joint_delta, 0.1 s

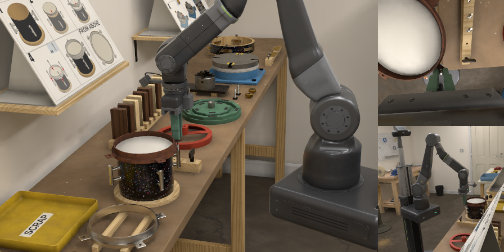R joints -30 30 101 0 49 7, 448 145 992, 0 0 -100, 39 -92 0, 10. Torso joints 509. Base. Camera -594 1350 1618, 60 -72 -36, -78 -63 -3

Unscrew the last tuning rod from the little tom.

R503498500506499754500 B500500500
